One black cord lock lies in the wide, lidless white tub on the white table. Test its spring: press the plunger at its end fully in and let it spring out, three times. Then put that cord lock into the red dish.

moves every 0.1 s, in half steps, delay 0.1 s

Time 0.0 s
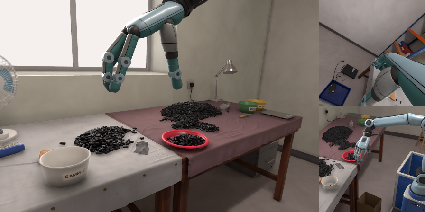C513 R495515348500600500411500454114t518487647i525624648m505625649r485625645l467623622e592440287

hold
Rm500498500
Ri497500500m500477498r500488501l500497501
Ri495500500m500448482r500451492l502474508
Ri494500499m502437454r502430465l507437495
Rm503455450r503442437l509429462
Ri498502499m502482465r503474449l506455446
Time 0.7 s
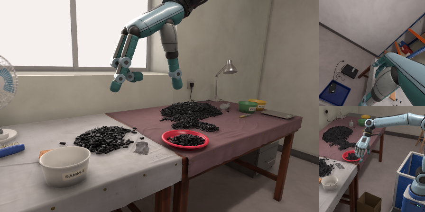C513 R495515348500600500411500454086t518487647i519621649m506561616r486560622l471573626e592440287

Rl501488458
Rm500499492l500501484
Ri499500500r500500495l500501494
R493504505t500503501i500496500l501501496
R479512514501498501500t500507501i500493500
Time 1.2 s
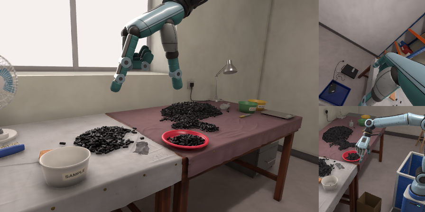C513 R495515348500600500411500454081t518487647i518620649m507552589r488547580l474546573e592440287

R460522526501494501500t500510501i500491500
R444532538503492503500t500511500i500490500
R424542553504490501500t500510500i500490500
R408554562506488503500t500510500i500490500
R395560570506486503500t500510500i500490500
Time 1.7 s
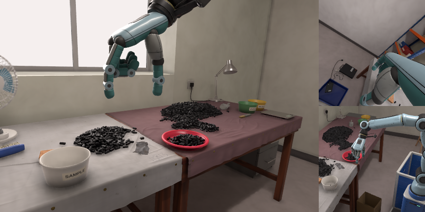C513 R486520354499600502413500450058t518503648i518604649m507552589r488547579l475546571e585442294

R389564574506484505500t500511500i500489500
R387564576506484505500t500510500i500489500
R386566577507482507500t500510500i500489500
R384566576509482505500t500510500i500489500
R384566576509482505500t500510500i500490500
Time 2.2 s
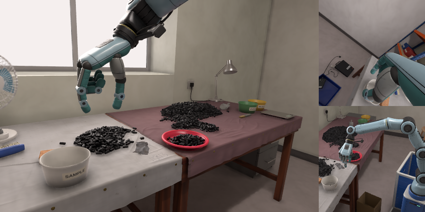C513 R464532369497600505419500441033t518519648i518587649m507552589r488547579l475546571e566450311

R387570576509484505500t500510500i500495500
R390574576507484507500t500502500
R397576568506484505500t501508498i501489497m500500498r500501499l500500499
R406576561506484505500t500501500i500498500m500501500r500501500l500500501
R420570552506486505500t499504500i499500500l500500501
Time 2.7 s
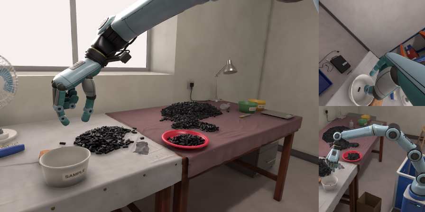C513 R443546383494599509426501432015t519530647i519575648m507552588r488548578l475546570e546465328

R435562544506488505500t500503500i500499500m500500501l501500500
R451552536504492504500t501516496i502484496m500500497r500500497l500501497
R463540526503494503500t500501500i500501500m500499500r500499500l500500499
R477528517m500500501r500500501l500500501
R486514509501498501500i498510502
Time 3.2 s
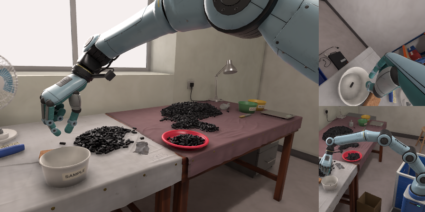C513 R431557390491599511431502427006t518538647i519572648m507552587r488548578l475547570e534478337

hold
R499500501
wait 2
R501502499
R503512497
R507526495
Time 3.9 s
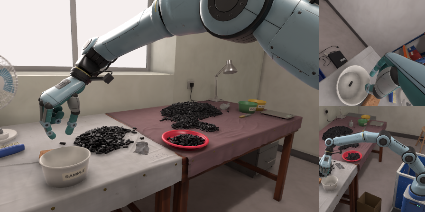C513 R430558391490599511432502427014t518533648i518578649m507552589r488548579l475547571e533480339

R512544492
R518560489
R518572489497500500500
R515576489
R512574492
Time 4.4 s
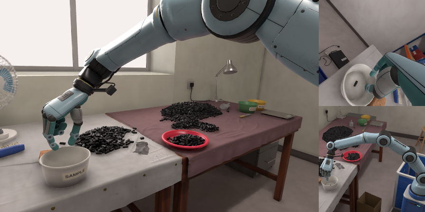C513 R432568389490599511432501427014t518533648i518578649m507552589r488548579l475547571e533480338

R508566494497500500500
R506550497
R501536499
R500520500
R500510500
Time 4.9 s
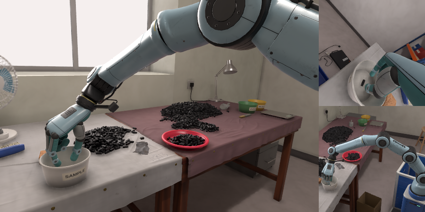C513 R434579389490599509432500427014t518533648i518578649m507552589r488548579l475547571e532483340

hold
hold
hold
R501510501499500499500
R501520501497500497500
R501532501496500496500
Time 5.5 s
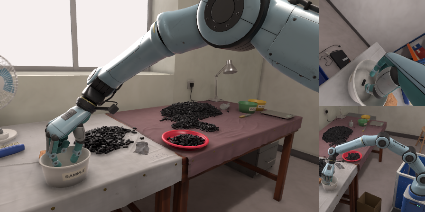C513 R434580389490599509432500427014t518533648i518578649m507552589r488548579l475547571e532484340

R503538500
R503536500497500497500
R503534500
R500526500
R500518500
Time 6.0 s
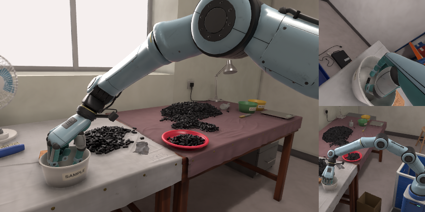C513 R434587389492599507432500427014t518533648i518578649m507552589r488548579l475547571e530487342

hold
hold
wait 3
R499498501
hold
Rt500499500
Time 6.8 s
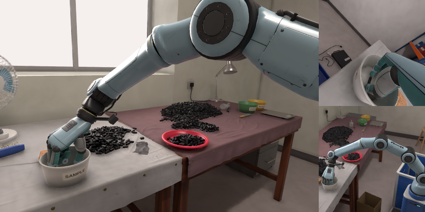C513 R434588389492599507432500427014t518533648i518578649m507552589r488548579l475547571e530489343

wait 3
Rt500503500i500498500
Rt500504500i500496500
Rt500504500
Rt500504500i500496500
Rt500504500i500496500
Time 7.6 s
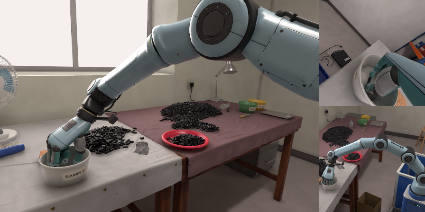C513 R434588389492599507432500427010t518536648i518575649m507552589r488548579l475547571e530489343

Rt500501500i500498500
Rt501505498i501495498m500500497r500500497l500500498
Ri501494498m500500496r500500496l501500497
Rt501508498i501493498
Rm500500496r500500497l501501497
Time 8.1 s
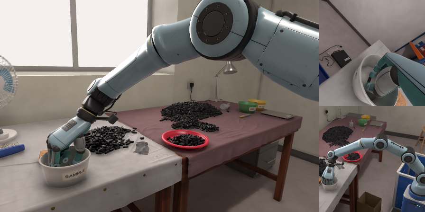C513 R434588389492599507432500427008t518537647i519573649m507552585r488548576l475547569e530489343

Rt500507499m500500496r500500497l501501497
Rm500500496r500500497
Rm500500496r500500497l500500497
Rm500500496r500501497
hold
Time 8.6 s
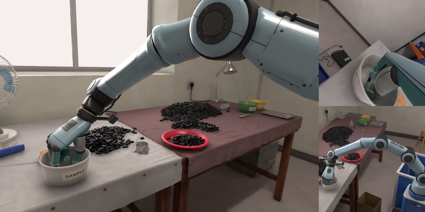C513 R434588389492599507432500427007t518537648i519573649m508552580r489548571l475548564e530489343

Rt501509498i501492498m500501497r499501498l500501498
Rr499501498
Rm500501498r500501498l500501498
Ri501492498r500501498l500501498
hold
Rm500500499r499502499
hold
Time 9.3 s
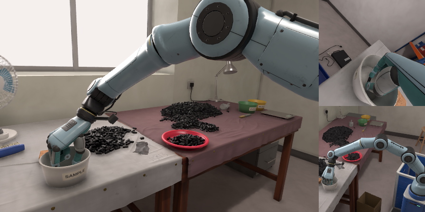C513 R434588389492599507432500427007t518538648i518572649m508554575r488550567l474549561e530489343

hold
Rt501512497i502489497
Rt501512496i502488496
Rt501513496i502487496r500500499
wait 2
Rt502518494i503482494
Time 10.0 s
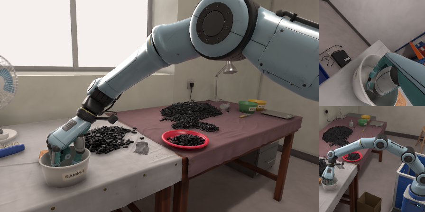C513 R434588389492599507432500427005t518539647i519571649m508554575r488551566l474549560e530489343

Rt502520493i503481493
hold
Ri503481493
hold
hold
Rt501510497i502490497
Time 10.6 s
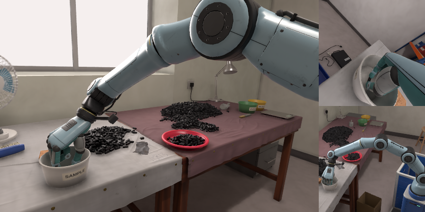C513 R434588389492599507432500427004t518540647i519571649m508554574r488551566l474549560e530489343

Rt501500500i500499500
Rt500499500i500501500
hold
Rt500501499i500499499
Rt500501499i500500499
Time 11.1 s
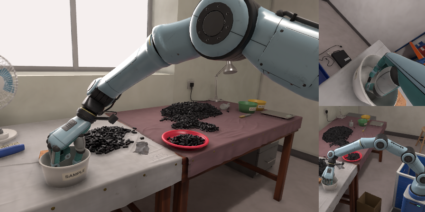C513 R434588389492599507432500427010t518537648i518574649m508554574r488551566l474549560e530489343

Rt500497500i499504500m500500501r500500501
Rt500496500i499505500m500500502r500499502l500499502
Rt500495500m500498508r500498507l501498506
Rt500498500i500502500m500499505r500498505l501498504
Rm500499508r501497505l501499506
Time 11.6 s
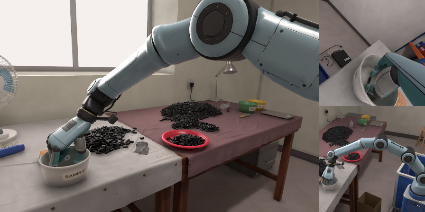C513 R434588389492599507432500427016t518532647i518579649m508552580r488549571l474548564e530489343

Rm499500506r500498504l501499505
Rm499500506
Rr500500502l500500502
Rm500500502r500500502l500500501
hold
Rr500501502
hold
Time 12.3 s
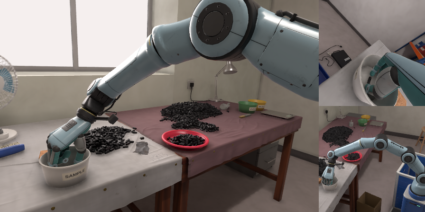C513 R434588389492599507432500427016t518532647i518580649m507551588r488547578l474546570e530489343

R500500500
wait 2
Rt500502500i500497500
Rt500503500i500496500
Ri500495500
Rt500503501i500495500
Ri500495500
Rt500503500i500495500
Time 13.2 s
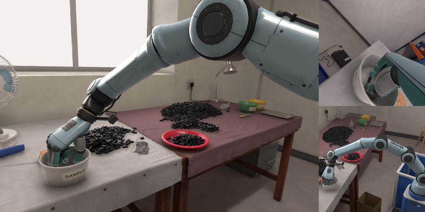C513 R434588389492599507432500427010t518535648i518575649m507551588r488548579l475546570e530489343

Rt500504499i500496499
Rt501512496i502489496m500500497r500500497l500501498
Rt502520494i503482493m500500496r500500496l501500497
Rt502520493i503481493l501501497
Rt502520494m500500496r500500496l501501497
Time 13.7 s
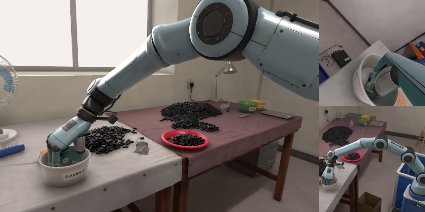C513 R434588389492599507432500427005t518538647i519571648m507552585r488548576l475547569e530489343

Rm500500496l501501497
Rm500500496r500500497l500501497
Rm500500496r500501497l500500497
hold
Rm500500497r499501497l500501497
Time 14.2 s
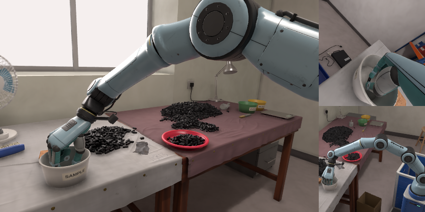C513 R434588389492599507432500427004t518539648i519570648m508552580r489548571l475548564e530489343

Rm500500497r499501497l500501498
Rt501510497i502491497m500500499r500500499l500500499
Rt501500500i500499500m500500502r501500502l500499501
Rt500499500i500501500
Rl501500501
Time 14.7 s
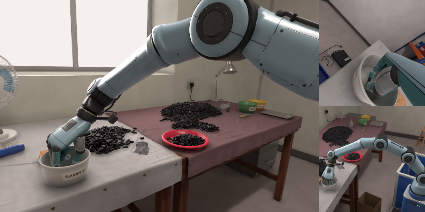C513 R434588389492599507432500427006t518538648i519571649m508552577r489549569l474548562e530489343

Rt500501499i500499499
Rt500501499i500500499
Rt500497500i500503500l500500501
Rt500496500i499505500m500499504r499498503l500499502
R500500500t500496500i499506500m500498505r499498504
Rt500498500i500503500m500498505r500498504l501497504
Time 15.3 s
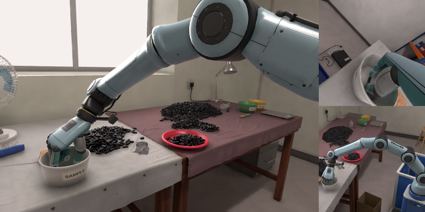C513 R434588389492599507432500427013t518534648i518576649m508552580r489548571l475548564e530489343

Rm500500503
Ri500500501m500500503r500500503l500500502
Rt500501500l500500502
Rm500501502
Rr500501502l500500502
Rm499501502
Rl500501501
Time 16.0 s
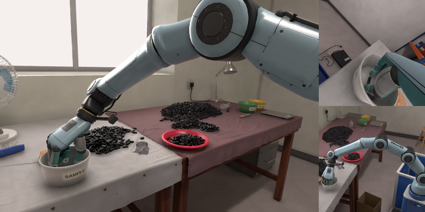C513 R434588389492599507432500427015t518532648i518580650m508551587r489547578l475546569e530489343

Rm500501501l500501501
Ri499499499
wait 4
Rt500504500i500497500
hold
hold
Rt500503500i501497500
hold
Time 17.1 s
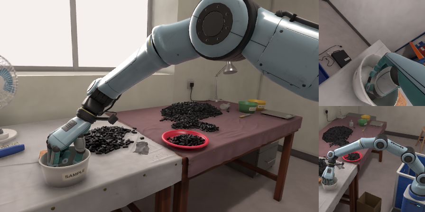C513 R434588389492599507432500427011t518536648i518576649m508552588r489548579l474547571e530489343

Rt500503500i500497500
Rt500503499i500497499
Rt501511497i501490497m500500497r500500497l501500498
Rt502518494i503483494m500500496r500500496l501501497
Rt502519494i503482494
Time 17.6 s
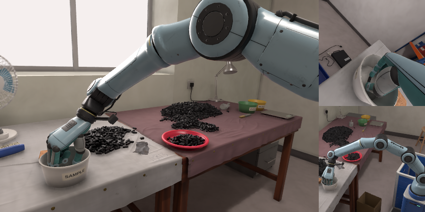C513 R434588389492599507432500427008t518538648i518574649m508552588r489548578l475547570e530489343

Rt501518494m500500496r500500496l501500497
Rm500500496l500500497
Rm500500496r500500497
Rm500500496r500501497l500501497
hold
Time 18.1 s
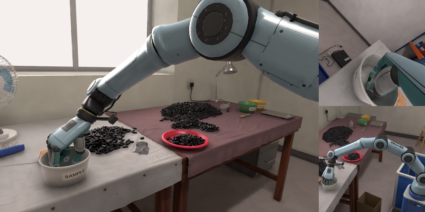C513 R434588389492599507432500427004t518540647i519572648m508552581r489548572l475547565e530489343

Rt502517494m500500496r499501497l500501497
hold
Rt501512496i501489496
Rt500503499i500497499m500500501r500500501l500500501
Rt500499500i501500500m500500502r501500502
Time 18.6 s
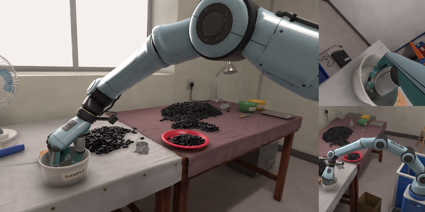C513 R434588389492599507432500427004t518540647i519572648m508552576r488549568l474549562e530489343

Ri501500500m500500502
Rt500501500i500499500
Rt500501500i500500499
Rt500499499i500501499
hold
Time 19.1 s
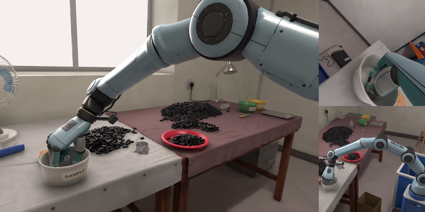C513 R434588389492599507432500427009t518537648i519575648m508552578r489549570l474549563e530489343

hold
hold
Rt500496501i499504501m499500510r499499508l501498508
Rt500499501i499503501
Rt501505500i500497500m500500505r499500504l500499504
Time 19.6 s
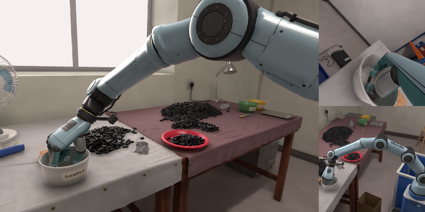C513 R434589389492599507432500427011t518535647i519577648m508552581r489548572l475548565e530489343

Rt500499501i499502501m500500502r500500502l500500502
Rt500497501i499501501r500500501
Rm500500502
hold
Rt500503500i500497500
